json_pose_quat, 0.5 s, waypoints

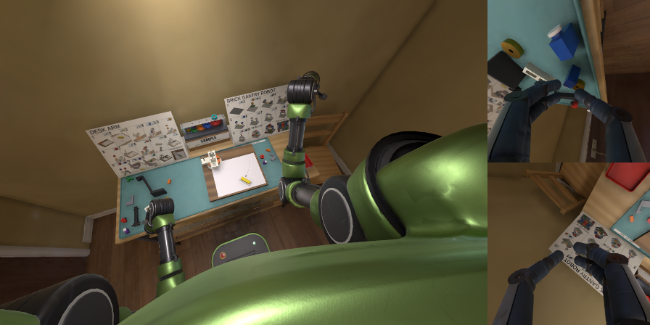R 596 -476 409, 46 -36 -81, -42 72 -55, 15, tips 0 -16 145, 12 15 146, -12 15 147. L 391 354 57, 44 42 -79, -86 46 -23, 20, tips 0 17 144, 12 -20 146, -12 -19 145. Base. Camera 96 -23 891, 47 -16 -87, -33 -94 0
{"right": {"position": [0.596, -0.476, 0.409], "rotation": [0.175, -0.280, 0.910, -0.250], "gripper": 0.015, "thumb": [0.000, -0.016, 0.145], "index": [0.012, 0.015, 0.146], "middle": [-0.012, 0.015, 0.147]}, "left": {"position": [0.391, 0.354, 0.057], "rotation": [0.315, -0.516, 0.794, 0.062], "gripper": 0.020, "thumb": [0.000, 0.017, 0.144], "index": [0.012, -0.020, 0.146], "middle": [-0.012, -0.019, 0.145]}, "base": [0.000, 0.000, 0.000]}

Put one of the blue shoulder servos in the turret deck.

{"right": {"position": [0.595, -0.476, 0.409], "middle": [-0.012, 0.015, 0.146]}, "left": {"position": [0.397, 0.359, 0.044], "rotation": [0.314, -0.520, 0.792, 0.064], "gripper": 0.025, "thumb": [0.000, 0.022, 0.146], "index": [0.012, -0.020, 0.147], "middle": [-0.012, -0.020, 0.147]}}
